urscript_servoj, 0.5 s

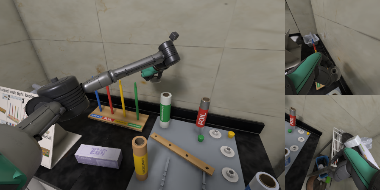R joints 35 101 -14 138 79 -72 56, 394 -301 1101, 0 0 -100, 99 -14 0, 11, tips 14 28 124, 15 65 125, 7 44 74, -10 41 66, -22 39 60. L joints 84 37 -70 79 29 -99 132, 673 294 1078, 57 0 -82, 0 -100 0, 10, tips 15 -30 124, 16 -64 125, 6 -45 63, -10 -43 56, -22 -42 51. Torso joints 285. Base. Head 29 28. Camera 117 44 1361, 73 43 -54, 48 -88 -4
servoj([0.6152, 1.7620, -0.2401, 2.4011, 1.3796, -1.2556, 0.9782]) # right
rq_move(225) # right
set_thumb([0.014, 0.028, 0.124]) # right
set_index([0.015, 0.065, 0.125]) # right
set_middle([0.007, 0.044, 0.074]) # right
set_ring([-0.010, 0.041, 0.066]) # right
set_little([-0.022, 0.039, 0.060]) # right
servoj([1.4651, 0.6414, -1.2164, 1.3813, 0.5008, -1.7358, 2.3026]) # left
rq_move(229) # left
set_thumb([0.015, -0.030, 0.124]) # left
set_index([0.016, -0.064, 0.125]) # left
set_middle([0.006, -0.045, 0.063]) # left
set_ring([-0.010, -0.043, 0.056]) # left
set_little([-0.022, -0.042, 0.051]) # left
set_torso([0.285])
set_base([0.000, 0.000, 0.0000])
set_head([0.5052, 0.4932])

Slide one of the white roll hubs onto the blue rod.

servoj([0.6149, 1.7617, -0.2389, 2.4015, 1.3791, -1.2569, 0.9784]) # right
set_index([0.015, 0.065, 0.126]) # right
set_middle([0.007, 0.044, 0.073]) # right
set_ring([-0.010, 0.041, 0.065]) # right
set_little([-0.021, 0.039, 0.060]) # right
servoj([1.4559, 0.9178, -1.1570, 1.4246, 0.5790, -1.5734, 2.1224]) # left
rq_move(255) # left
set_thumb([0.016, -0.037, 0.122]) # left
set_index([0.016, -0.058, 0.123]) # left
set_little([-0.021, -0.042, 0.051]) # left
set_base([0.000, 0.000, -0.0003])
